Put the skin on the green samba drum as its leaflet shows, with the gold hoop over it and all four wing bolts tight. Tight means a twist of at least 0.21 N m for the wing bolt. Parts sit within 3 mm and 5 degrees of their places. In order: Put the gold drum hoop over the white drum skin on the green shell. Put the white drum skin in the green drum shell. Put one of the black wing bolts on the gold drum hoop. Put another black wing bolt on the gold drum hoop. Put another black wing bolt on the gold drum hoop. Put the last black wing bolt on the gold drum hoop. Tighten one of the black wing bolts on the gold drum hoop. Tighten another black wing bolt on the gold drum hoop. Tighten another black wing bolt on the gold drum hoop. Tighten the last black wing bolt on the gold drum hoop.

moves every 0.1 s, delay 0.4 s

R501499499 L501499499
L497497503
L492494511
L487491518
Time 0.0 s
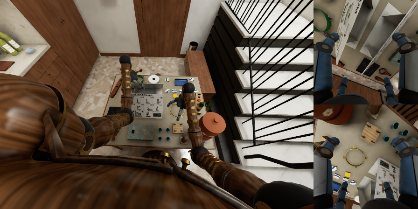C560 R552707361500600500404500529196t500390679i609500679m500609679r391500679e563670262 L442697418500600500596500471195t500610679i610500679m500390679r390500679e449659319

L485489522
L485489522
L486490519
L489491515
L492492512502500501500
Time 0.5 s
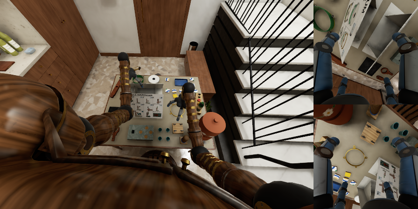C560 R552707361500600500404500529196t500390679i609500679m500609679r391500679e563669262 L438695424500600499596499471195t500610679i610500679m500390679r390500679e448656324

L495495507
hold
L500498499
L501498499500500500500
hold
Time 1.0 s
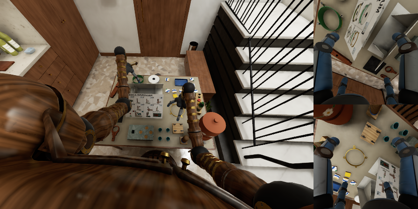C560 R553707361500600500404500529196t500390679i609500679m500609679r391500679e563669261 L431691434500600500596500471195t500610679i610500679m500390679r390500679e445649334

hold
hold
hold
R501499497 L501498497
hold
L501498497
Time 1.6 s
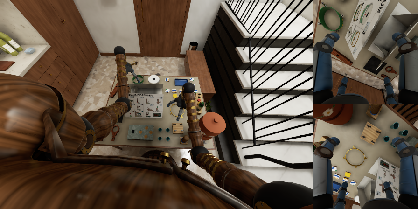C560 R553707361500600500404500529196t500390679i609500679m500609679r391500679e563669262 L431690434500600500596500471195t500610679i610500679m500390679r390500679e445648334

L501498498
hold
B500501500
B498507500
B494519500
B489532499
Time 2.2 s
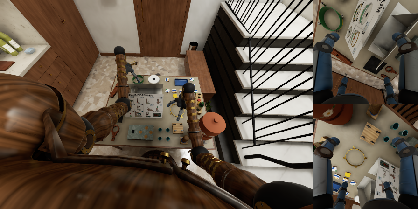C560 R553707360500600500404500529196t500390679i609500679m500609679r391500679e563670261 L431690434500600500596500471195t500610679i610500679m500390679r390500679e445649334

B487541499
B486545500
B486545501
B487539500
B491528499
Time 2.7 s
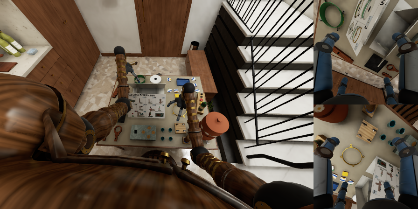C560 R551707360499600500404499529196t500390679i609500679m500609679r391500679e562670261 L430690434499600500596501471195t500610679i610500679m500390679r390500679e445649334

B495515500
hold
hold
hold
hold
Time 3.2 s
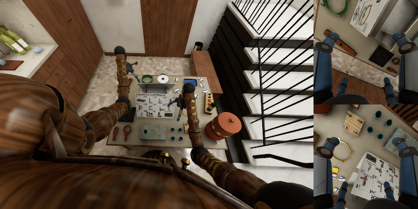C560 R555707360501600500404501529196t500390679i609500679m500609679r391500679e567670261 L433690434501600500596499471195t500610679i610500679m500390679r390500679e449649334

hold
hold
hold
hold
hold
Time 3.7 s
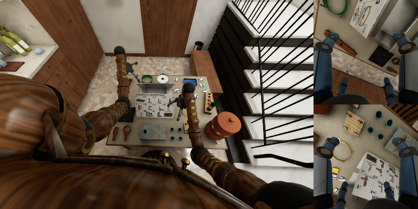C560 R552707360500600500404500529196t500390679i609500679m500609679r391500679e562670261 L431690434500600500596500471195t500610679i610500679m500390679r390500679e444649334

hold
R500501499 L500501498
R499507499e500506503 L499507498e500505503
R500514498e500515503 L499514498e500514503
R501521498e501520502 L501520499e500519503
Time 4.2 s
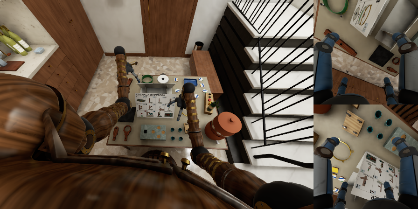C560 R553707360500600500404500529196t500390679i609500679m500609679r391500679e563670261 L431690434500600500596500471195t500610679i610500679m500390679r390500679e445649334

R501525499e501520502 L501524499e500519502
R501523499e500519502 L501522499e500518502
R501519499e500519503 L501518498e500518502
R500518498e500519503 L501518498e500518503
R500519498e500519503 L501519498e500518503
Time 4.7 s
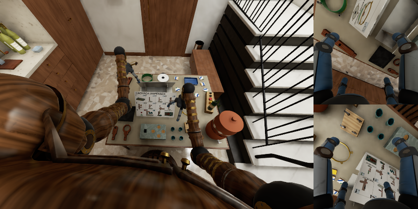C560 R553708360500600500404500529196t500390679i609500679m500609679r391500679e563669261 L431691434500600500596500471195t500610679i610500679m500390679r390500679e445648334

R501519499e501519503 L501518499e500518503
R501518499e501519504 L501518499e500518503
R501515499e500519504 L501514498e500517504
R501508499e500513505 L501507498e500511504
hold
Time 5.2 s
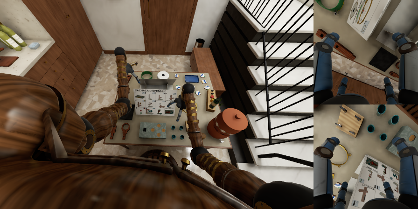C560 R552709360500600500404500529196t500390679i609500679m500609679r391500679e563669261 L431692434500600500596500471195t500610679i610500679m500390679r390500679e445648334

hold
hold
hold
R502500499
R513503502
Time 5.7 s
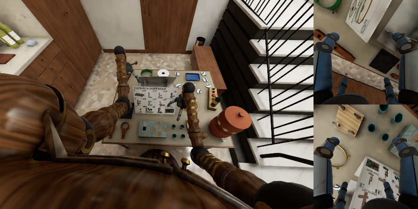C560 R553707360500600500404500529196t500390679i609500679m500609679r391500679e563670261 L431690434500600500596500471195t500610679i610500679m500390679r390500679e445649334

R526507505
R537510507
R544512510
R547513512
R547513513 L500499499
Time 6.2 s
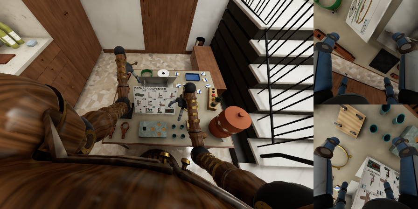C560 R557708361500600500404500529196t500390679i609500679m500609679r391500679e564669262 L431690434500600500596500471195t500610679i610500679m500390679r390500679e445649334

R546512517501501499500
R543511522
R534510531
R523510540
R514514542501501500500
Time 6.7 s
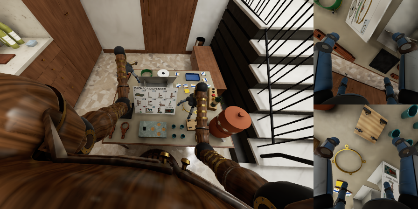C560 R580715368500600499404500529196t500390679i609500679m500609679r391500679e569668266 L431690434500600500596500471195t500610679i610500679m500390679r390500679e445649334

R508520537
R504525525
R501528513
R500525504
R500519500
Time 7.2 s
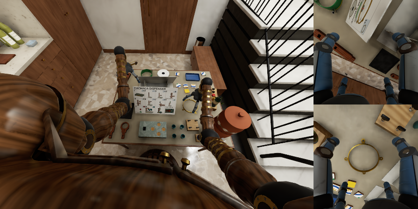C560 R595723388499600499405500531196t500390679i609500679m500609679r391500679e577658283 L431690434500600500596500471195t500610679i610500679m500390679r390500679e445649334

R499510499
hold
hold
hold
hold
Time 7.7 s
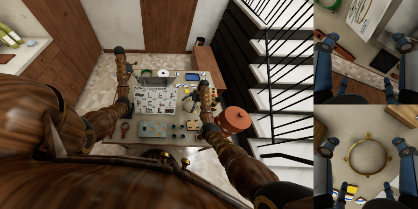C560 R596736393500600499405500531196t500390679i609500679m500609679r391500679e578653291 L431690434500600500596500471195t500610679i610500679m500390679r390500679e445649334

hold
R500499499
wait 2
R497509499t500503500i497500500m500497500r503500500
R494519498500499500500t500505500i495500500m500495500r505500500
R494525498
R497525499t500504500i496500500m500496500r504500500
R500520498t500503500i496500500m500496500r504500500
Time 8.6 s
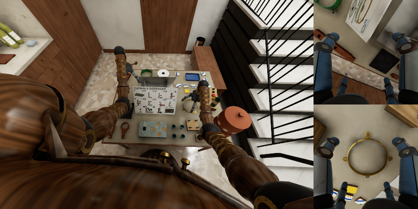C560 R595737393500600500405500531196t500390679i609500679m500609679r391500679e578653290 L431690434500600500596500471195t500610679i610500679m500390679r390500679e445649334

R501513498t500503500i496500500m500496500r504500500
Rt500503500i496500500m500496500r504500500
R500500498t500503500i496500500m500496500r504500500
Rt500503500i496500500m500496500r504500500
Rt500503500i496500500m500496500r504500500
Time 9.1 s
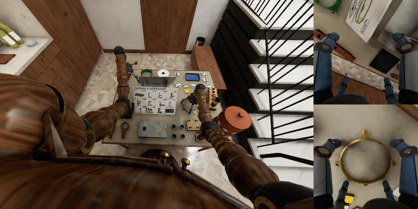C560 R593749393500600499405500530185t500397679i602500679m500602679r398500679e577651293 L431690434500600500596500471195t500610679i610500679m500390679r390500679e445649334

Rt500503500i496500500m500496500r504500500
Rt500503500i496500500m500496500r505500500
Rt500503500i496500500m500496500r505500500
Rt500503500i496500500m500496500r505500500
Rt500503500i495500500m500496500r505500500
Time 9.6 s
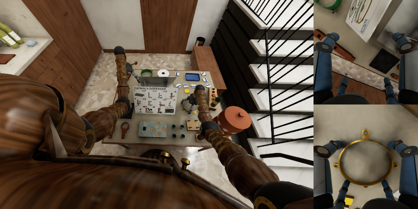C560 R593750393500600500405500530174t500403679i596500679m500596679r403500679e577651294 L431690434500600500596500471195t500610679i610500679m500390679r390500679e445649334

Rt500503500i501500500m500501500r506500500
Ri493500501m500493501r507500501
Rt500508501i485500502m500485502r515500502
Rt500512502i477500502m500477502r521500502
Rt500512501m500479501
R501498498 L499500498
R501487499 L490506497
R500472499 L479513496
R499460499m500481501 L468520495
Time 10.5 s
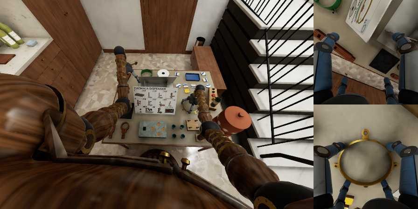C560 R593750393500600500405500530163t500408680i591500679m500590679r410500679e577651294 L431690434500600500596500471195t500610679i610500679m500390679r390500679e445649334

R499453498 L461525494
R500450499 L460527494
R501452499499499500500 L464527493
R501458500 L476523492
R501464500499500500500 L490518490
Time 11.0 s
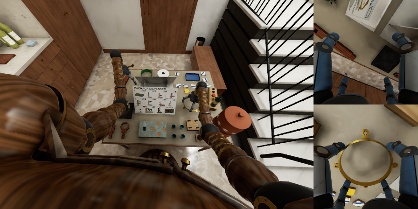C560 R593737393500600501405500530162t500408679i591500679m500590679r410500679e577654290 L420698433500600500596500471195t500610679i610500679m500390679r390500679e441649333

R501471499 L505507490
R501478498 L513499490
R501488498 L511497493
hold
hold
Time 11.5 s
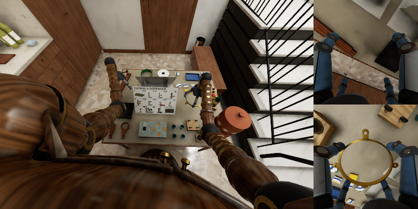C560 R593714393501600500404501529162t500408679i591500679m500590679r410500679e578654289 L407711429500600500596499471195t500610679i610500679m500390679r390500679e436651329

hold
hold
hold
hold
L500498498
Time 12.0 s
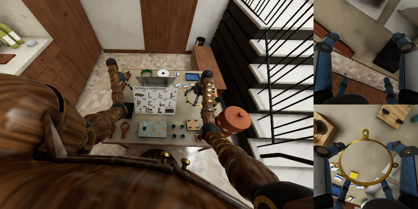C560 R593710393500600500404501529162t500408679i591500679m500590679r410500679e578653290 L410710427500600500596500471195t500610679i610500679m500390679r390500679e437654327

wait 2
Rt500512501m501481501r520500501
L501498499
B499501500
B497504498
B494508495
B492512492
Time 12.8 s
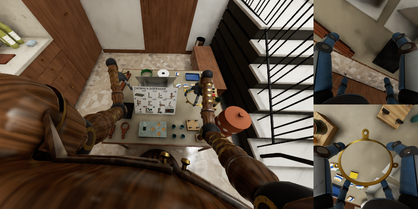C560 R593710393500600500404501529162t500408679i591500679m500590679r410500679e578653290 L410710427500600500596500471195t500610679i610500679m500390679r390500679e437654327

B489516490
R499498499 B485520487
B482523484
B481527482
B478530480
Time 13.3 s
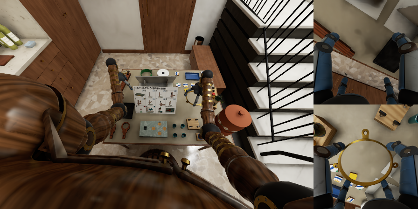C560 R593710393500600500404500529162t500408679i591500679m500590679r410500679e578653291 L409710427500600500596500471195t500610679i610500679m500390679r390500679e437654327

B475534478
B473537476
B472541473
B469544471
B467546470
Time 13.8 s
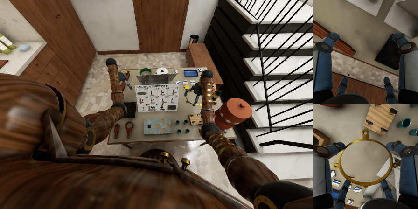C560 R593710393500600500404500529162t500408679i591500679m500590679r410500679e579653292 L409710427500600500596500471195t500610679i610500679m500390679r390500679e438654327

B466549468
B464551466
B462553465
B461555464
B461557463
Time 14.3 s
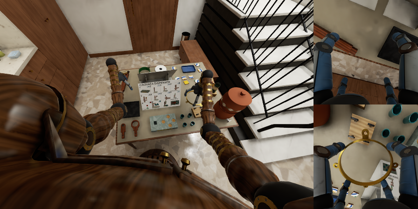C560 R593710393500600500404500529162t500408679i591500679m500590679r410500679e580653292 L410710427500600500596500471195t500610679i610500679m500390679r390500679e439654327

B460558462
B459559462
B458560461
B458560461
B458560461
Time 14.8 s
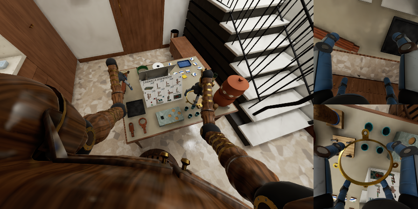C560 R593710394500600500404500529162t500408679i591500679m500590679r410500679e580653293 L410710427500600500596500471195t500610679i610500679m500390679r390500679e439654328

B458560461
B458560461
B459559461
B460558462
B460557463
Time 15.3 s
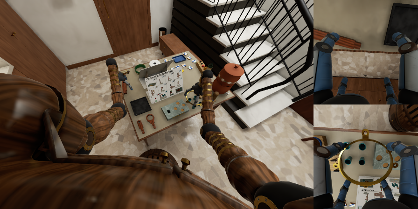C560 R593710394500600500404500529162t500408679i591500679m500590679r410500679e581653293 L410710427500600500596500471195t500610679i610500679m500390679r390500679e439654328

B461556464
B462554464
Rm502481501r520499501 B464552466
B465549468
B467547469
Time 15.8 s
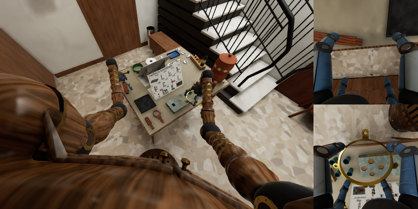C560 R593710394500600500404500529162t500408679i591500679m500590679r410500679e581653293 L410710427500600500596500471195t500610679i610500679m500390679r390500679e439654328

B469544471
B471541473
B472538475
B474535477
B477532479
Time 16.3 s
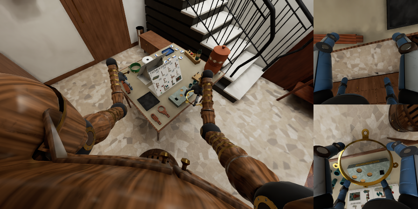C560 R593710394500600500404500529162t500408679i591500679m500590679r410500679e580653293 L410710428500600500596500471195t500610679i610500679m500390679r390500679e439654328

B480528481
B483524484
B485520486
B488517489
B491513491
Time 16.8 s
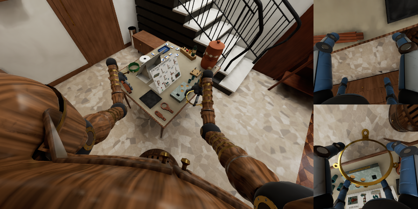C560 R594710394501600500404501529162t500408679i591500679m500590679r410500679e580653292 L410710428500600500596500471195t500610679i610500679m500390679r390500679e439654328

B493509494
hold
B499502499
B501504498
B501508496
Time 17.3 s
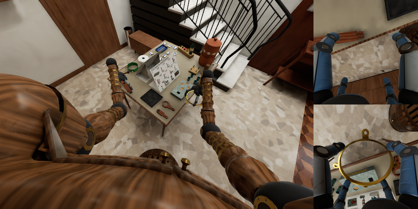C560 R594710394501600500404501529162t500408679i591500679m500590679r410500679e579653291 L410710427500600500596500471195t500610679i610500679m500390679r390500679e438654327

B502512494
B503516491
B504520489
B504524487
B505528485
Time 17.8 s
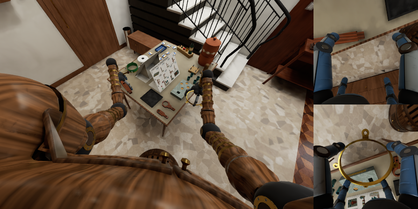C560 R593710394500600500404500529162t500408679i591500679m500590679r410500679e577653291 L409710427500600500596500471195t500610679i610500679m500390679r390500679e436654327

B506532483
B506536482
B507539480
B508542478
B509545476
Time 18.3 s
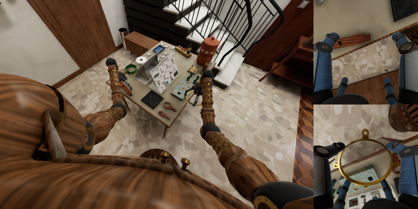C560 R593710394500600500404500529162t500408679i591500679m500590679r410500679e579653290 L409710427500600500596500471195t500610679i610500679m500390679r390500679e438654326

B509548474
B509551473
B510553472
B511556471
B511558470
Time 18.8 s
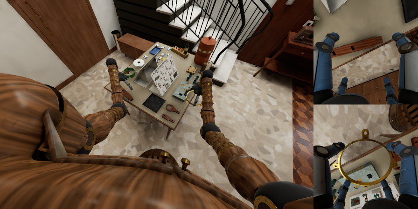C560 R593710394500600500404500529162t500408679i591500679m500590679r410500679e580653290 L410710427500600500596500471195t500610679i610500679m500390679r390500679e438654325

B511559469
B512560468
B512562467
B513563466
B513563466
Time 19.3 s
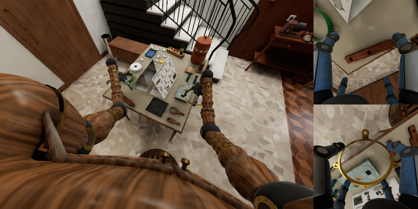C560 R593710394500600500404500529162t500408679i591500679m500590679r410500679e580653290 L410710427500600500596500471195t500610679i610500679m500390679r390500679e439654325

B512563467
B512564467
B513564466
B513563466
B512562467
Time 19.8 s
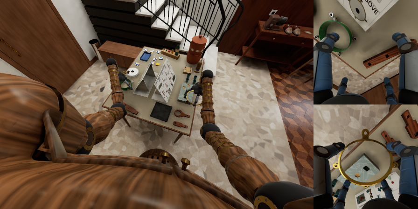C560 R593710394500600500404501529162t500408679i591500679m500590679r410500679e580653290 L410710427500600500596500471195t500610679i610500679m500390679r390500679e439654325

B512561468
B512560468
B511558469
B510556470
B510554471
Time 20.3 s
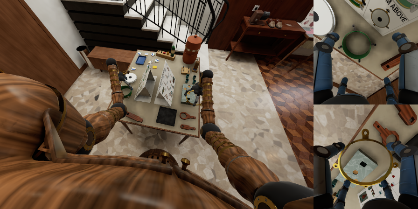C560 R593710393500600500404501529162t500408679i591500679m500590679r410500679e580653290 L410710427500600500596500471195t500610679i610500679m500390679r390500679e439654325

B510552472
B510550474
B509547476
Rt501513501m500482501 B508543477
B507540479
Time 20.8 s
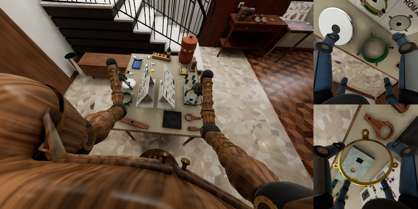C560 R593710393500600500404501529162t500408679i591500679m500590679r410500679e580653290 L410710427500600500596500471195t500610679i610500679m500390679r390500679e439654325

B507537480
B506534482
B505530484
B505526486
B504522488
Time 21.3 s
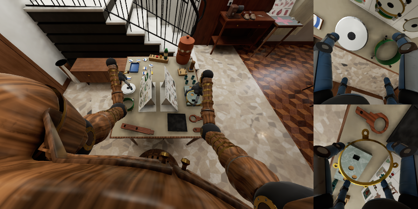C560 R593710393500600500404501529162t500408679i591500679m500590679r410500679e580653290 L410710427500600500596500471195t500610679i610500679m500390679r390500679e439654325

B503518491
B502514493
B502510495
R501499498 B501505497
hold
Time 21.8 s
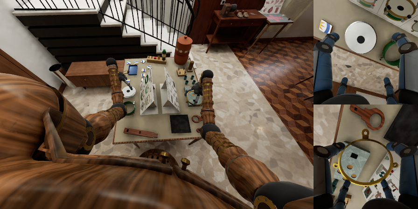C560 R594710393501600500404501529162t500408679i591500679m500590679r410500679e579653290 L410710427500600500596500471195t500610679i610500679m500390679r390500679e438654326

B500501500
B500502499
B500502498
B501503498
B501505498
